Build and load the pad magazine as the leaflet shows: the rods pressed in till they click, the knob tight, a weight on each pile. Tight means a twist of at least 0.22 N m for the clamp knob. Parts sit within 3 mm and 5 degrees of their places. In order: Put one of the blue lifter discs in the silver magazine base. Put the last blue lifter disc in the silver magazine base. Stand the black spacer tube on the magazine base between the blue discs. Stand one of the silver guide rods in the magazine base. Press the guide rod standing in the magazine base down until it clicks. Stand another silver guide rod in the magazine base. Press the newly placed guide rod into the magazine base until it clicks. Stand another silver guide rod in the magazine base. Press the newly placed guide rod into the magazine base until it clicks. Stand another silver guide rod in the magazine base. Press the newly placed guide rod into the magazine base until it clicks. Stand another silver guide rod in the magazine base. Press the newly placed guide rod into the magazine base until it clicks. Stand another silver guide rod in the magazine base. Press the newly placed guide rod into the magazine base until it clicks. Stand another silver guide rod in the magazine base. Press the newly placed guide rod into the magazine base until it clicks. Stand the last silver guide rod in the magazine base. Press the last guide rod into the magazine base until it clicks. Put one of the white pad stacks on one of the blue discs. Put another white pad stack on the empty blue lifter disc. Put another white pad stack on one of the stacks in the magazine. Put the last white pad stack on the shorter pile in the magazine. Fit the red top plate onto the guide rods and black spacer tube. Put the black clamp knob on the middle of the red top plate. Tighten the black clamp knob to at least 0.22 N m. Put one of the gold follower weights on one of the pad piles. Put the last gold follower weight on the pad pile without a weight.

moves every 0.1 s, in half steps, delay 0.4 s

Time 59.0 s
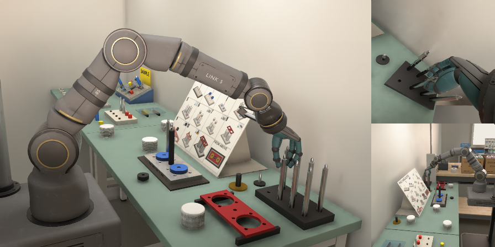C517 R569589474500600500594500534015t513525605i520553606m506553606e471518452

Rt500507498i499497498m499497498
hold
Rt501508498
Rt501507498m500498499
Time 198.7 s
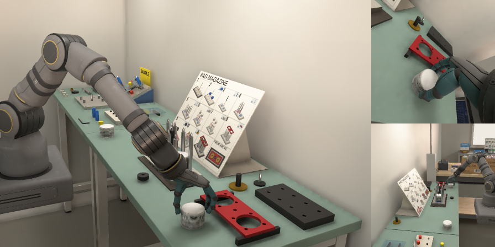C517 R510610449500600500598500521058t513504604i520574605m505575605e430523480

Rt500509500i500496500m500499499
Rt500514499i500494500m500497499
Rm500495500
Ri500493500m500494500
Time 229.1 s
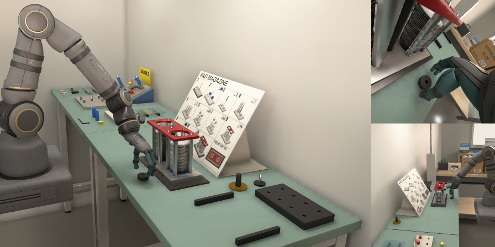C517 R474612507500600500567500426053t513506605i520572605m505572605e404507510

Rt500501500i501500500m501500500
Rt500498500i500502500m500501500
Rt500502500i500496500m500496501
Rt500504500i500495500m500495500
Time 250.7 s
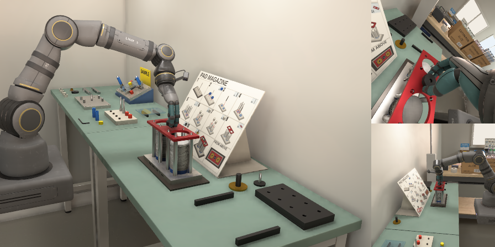C517 R494579527501600501512500401028t512517604i520557605m505558605e414515525

Rt500507499i499497499m500497499
hold
hold
Rt501506499
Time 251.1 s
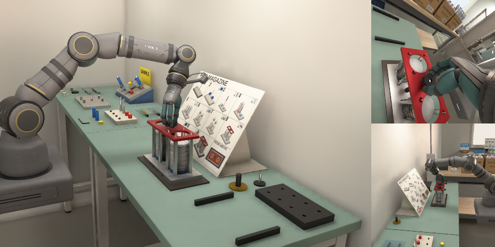C517 R494579527501600500453500412028t512517604i520558605m505558605e427527531

R499498498500496500500t500503500i500498500m500498500
Rt500499500i500501500m500501500
R499498498500494500500
R500500500500490500500t500499500i500502500m500502500
R500500500500466500500t500498500i500502500m500502500
R500498500500438500500t500497500i500504500m500504500
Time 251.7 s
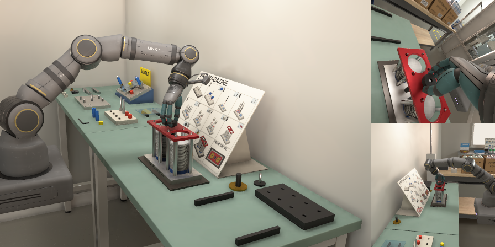C517 R494579527500600500449500414029t512517605i520558605m505559605e430529531

R501498497500404500500t500495500i500506500m500506500
R501498497500380500500t501497500
R502498499500366500500t501499500
R501500502500360500500
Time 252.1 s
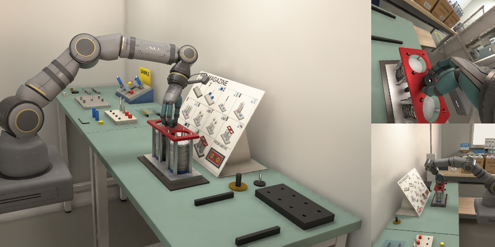C517 R494579527500600500455500411033t512515605i521560605m505561605e428527531

R501500502499358498500
R501500502499358498500
R501500502500358500500
R501500502500362500500
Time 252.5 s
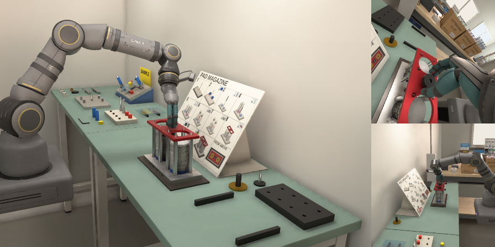C517 R494579527500600500513500401042t512511605i521566605m505566605e416517527

R500498500500376500500
R500498500501390497500
R502498499501402497500
R503498496502410499500
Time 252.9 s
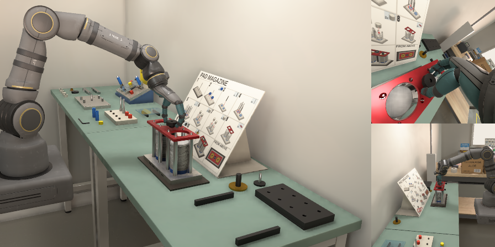C517 R495579527500600500580500441042t513512605i521566605m505567605e403508512

R504498495502412499500
R505496497502412499500
R504496500502402499500
R503496501502386499500
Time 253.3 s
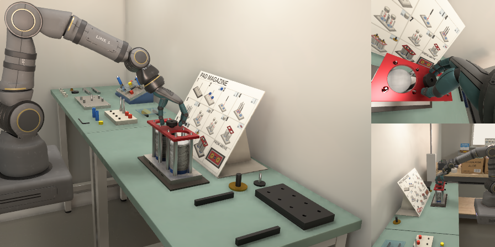C517 R494580528499600499600501504042t513512605i521566605m505567605e398506503

R504496503502372499500
R504498503504362498500
R504498503504360498500
R500500500503358501500
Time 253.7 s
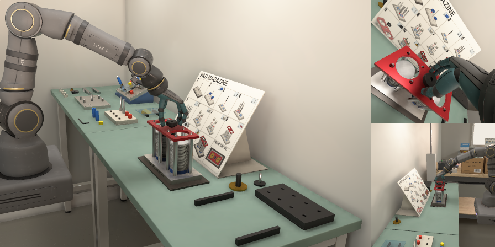C517 R494580527499600499586501551042t513512605i521566605m505567605e400506503

R499500498501358502500
R498502496499358503500
R498502496499368503500e593578516
R498502496499384503500
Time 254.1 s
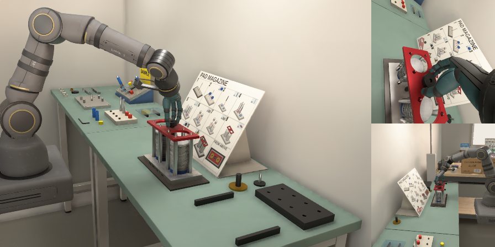C517 R494579528501600499529501596042t513512605i521566605m505567605e415511509

R499502498499416503500
R499500498501452502500
hold
R500500500500494500500
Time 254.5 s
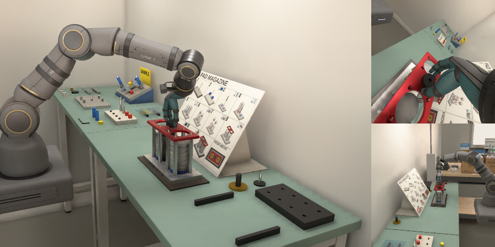C517 R494579528501600500452501588042t513512605i521566605m505567605e432522511

R500500500
hold
Rt500504500i499496500m500496500
R500500500500502500500t500506500i499495500m500495500
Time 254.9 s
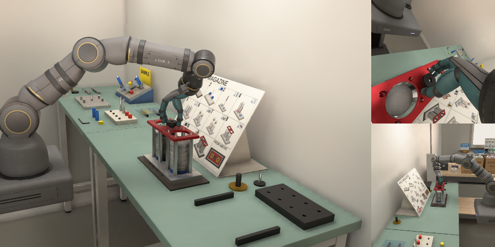C517 R494579528500600500424500565042t513512605i521566605m505567605e438528512

R500500500500504500500t500506500i500495500m500495500
R502500499500506500500t500505500i500495500m500495500
R501500497500508500500t500500499i500495500m500495500
R501500497500508500500i500497500m500495500
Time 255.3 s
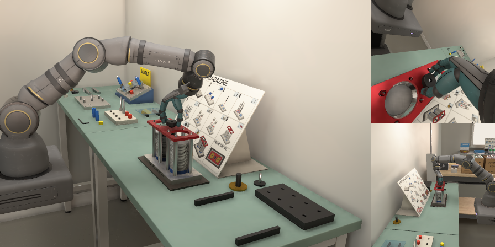C517 R494579528501600500423500564041t513512605i520565605m505566605e438529512

R500500500500514500500t500503499i500499499m500499499
R502500499500536500500t501509499i500497499m500498499
R502500499500566500500t501513498i499496499m500496498
R502500499500598500500i499495499m500495498
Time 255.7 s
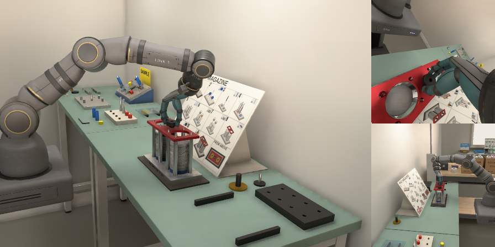C517 R494579528500600500425500566031t513517605i520560606m505560606e438528512

R500498500500620500500t502509498
R502498499502634499500t502507499i499496499m500496499e403428493
R502498499502638499500
R502498499502640499500t502509499m500495499
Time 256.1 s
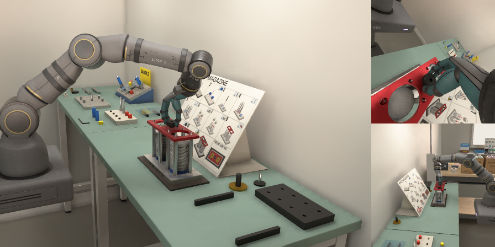C517 R494579528501600500437500578029t512518604i520560605m505560605e435525512

R502500499502638499500t501511498i500496499
R501500497500634500500i500495499
R501500497500628500500
R501500497500616500500t502510498m499494498
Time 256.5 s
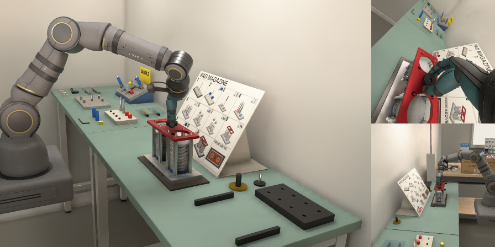C517 R494579528501600499503501600029t513518604i520559605m506560605e421514510

R502500499501602497500t503510498
R502500499501592497500
R503498501501588497500
R503498501499590498500
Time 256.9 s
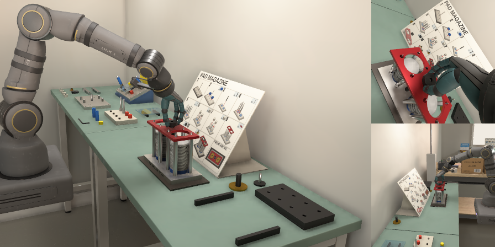C517 R494580527499600499572501569028t511519604i521559605m506560605e404507506

R503498501499592498500
R504498500496602497500
R504498498496618497500
R504498498496632500500
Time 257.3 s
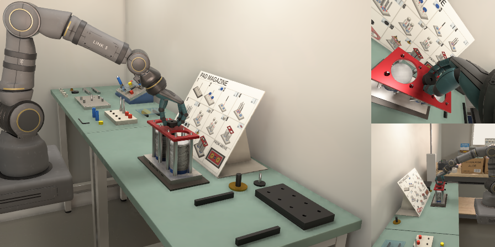C517 R494580527499600501598501520028t512519604i521560605m505560605e398506502

R504498498497640499500
R504498498497640499500
R504498498497642499500
R501498497496642502500
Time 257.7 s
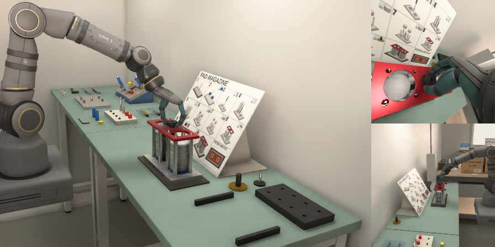C517 R494580527499600502594501465028t512519604i521560605m505560605e400506507

R502498499496642502500
R502500499496630502500t504511498i498495499
R502500499498614501500
R501500497499584503500
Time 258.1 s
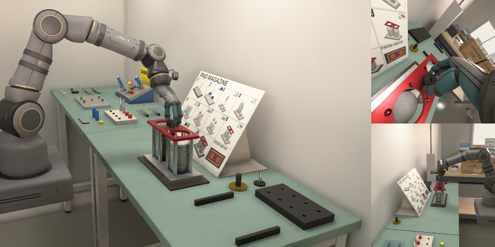C517 R494580527501600502542501409028t512518604i521559605m505559605e410512521

hold
R501498497499522503500
hold
hold
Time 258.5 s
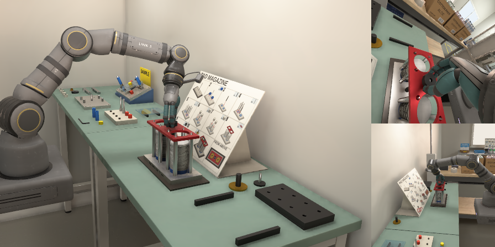C517 R494580527501600500469501405028t512518604i520559605m505559605e424524531

hold
R501500497500496500500t503508499i500496499m501497499
Rt501502500i500499500m500499500
R501498497500494500500t500499500i500501500m500501500
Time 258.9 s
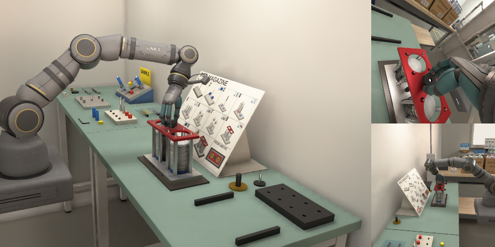C517 R494580527501600500449500414028t512518604i519559605m504559605e429529531

R504498498501488502500t500499500i500502500m500502500
R502500499501466502500t500498500i500502500m500502500
R502500499500438500500t500498500i500503500m500503500
R501500497498404501500t500495500i500505500m500506500
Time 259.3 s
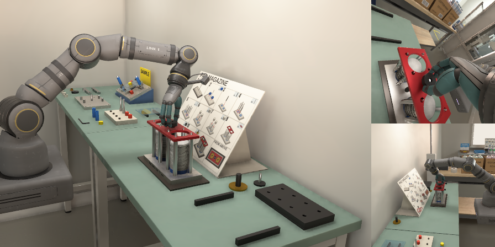C517 R494580527501600500450501413029t512517604i520559605m505559605e429528531

R502498499498380501500t500497500
R502498499498366501500
R500498500500360500500m501501500
R501500502500358500500i500501500
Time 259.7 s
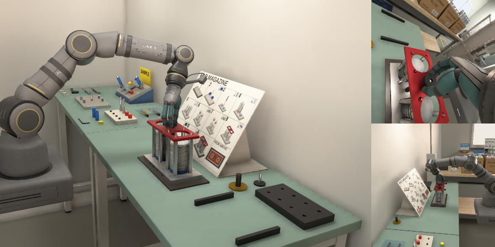C517 R494580527501600501470501405035t512515604i520562605m505562605e426526531

R499500503500358500500
R499500503499358498500t501500500
R499500503499362498500
R500498500500374500500
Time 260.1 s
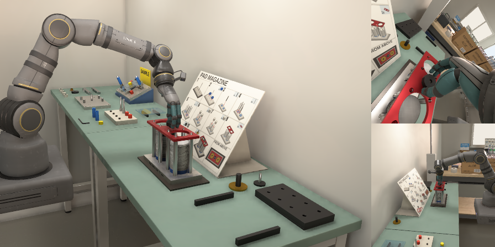C517 R495580527500600500542500409041t512512604i520566605m505567605e412514524

R502498499502390499500
R504498498502404499500
R504498498502410499500
R504498498501412497500
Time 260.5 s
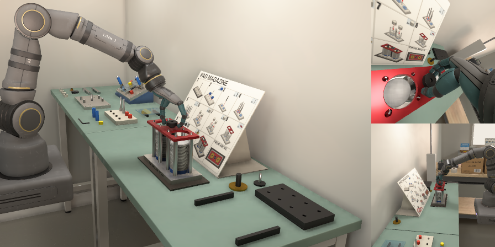C517 R494580528499600500594500466042t513512604i520566605m506567605e401507509

R504496498501412497500
R504496498502402499500
R503498501502386499500
R504496503502372499500
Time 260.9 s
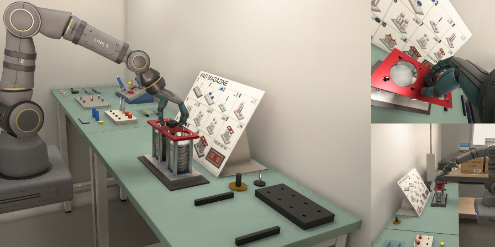C517 R494580528499600499598501522042t513512604i520566605m506567605e398506503

R504498503504362498500
R503498501502358499500e613550537
R500500500503358501500
R498500501501358502500
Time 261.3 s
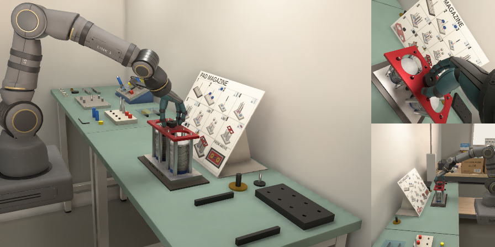C517 R494580527499600499571501571042t513512604i520566605m506567605e403506505

R497502499499358503500
R498502496499368503500
R498502496499384503500
R498502496499416503500
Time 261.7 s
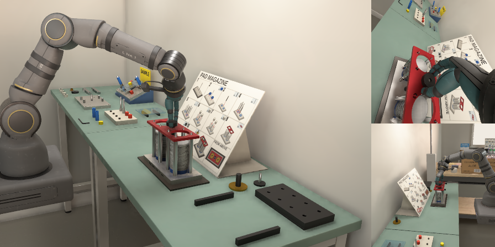C517 R495579528501600499500501600042t513512604i520566605m506567605e419513510

R499500498501450502500
hold
R500500500500494500500
hold
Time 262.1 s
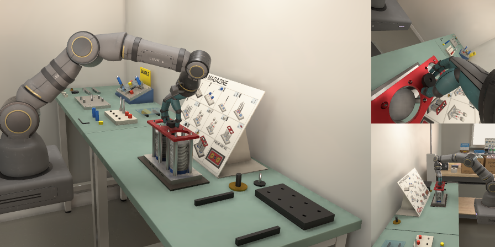C517 R494579528501600500433501575042t513512604i520566605m506567605e435525512

hold
R502498499500502500500t500503500i500497500m500497500
R502498499500504500500t500505500i500495500m500495500
R502498499500506500500m500495500
R499498498500508500500t500505500i500496500m500495500
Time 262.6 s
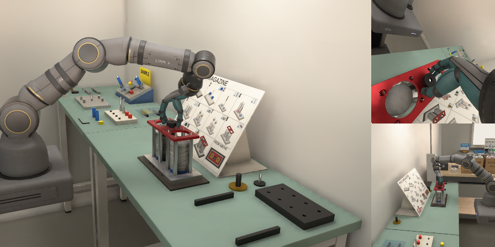C517 R494580528501600500423500564042t513512604i520566605m506567605e438528512

R499498498500508500500t500504500i500496500m500495500
R500500500500512500500t500499500i500496500m500495500
R500500500500534500500i500496500m500500499
R500500500500562500500t501503499i500499500m500499499
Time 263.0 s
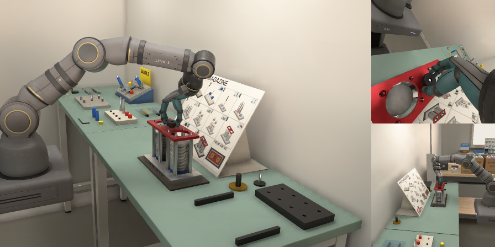C517 R494579528501600500425500566033t513516604i520562605m505562605e438528512

R502500499500594500500t501509499i500499500m500497499e444446496
R503498501500618500500t501510498
R503498501500632500500t501509499i499498499m500496499
R502498499502638499500i499496499m500495499
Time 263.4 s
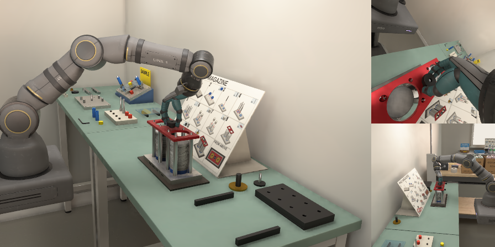C517 R494579528501600500433500574032t512515605i520559605m506560605e437527512

R502498499502640499500t500510499
R502498499502640499500t500511498i499496499
R504500498502636499500t501512497i499495499m499495498
R503500496500630500500
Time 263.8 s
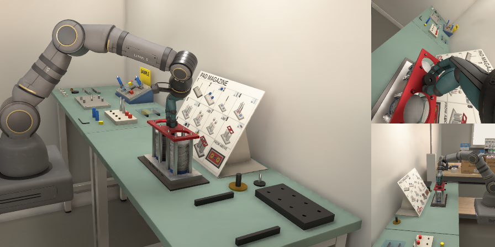C517 R494580528500600499491501600029t513518604i520560605m506559605e426517511

R503500496500616500500
R504498498501604497500t501510498m500494499
R504498498501594497500
R504498500501590497500
